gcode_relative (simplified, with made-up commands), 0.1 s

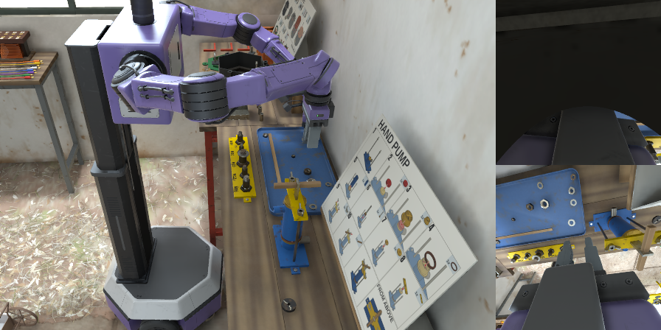R 526 -243 272, 0 0 -100, 9 -100 0, 24. L 582 142 19, 0 0 -100, -17 -99 0, 40. Base. Camera 339 -1198 931, 1 79 -62, 100 0 2

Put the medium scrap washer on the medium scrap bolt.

G4 P0
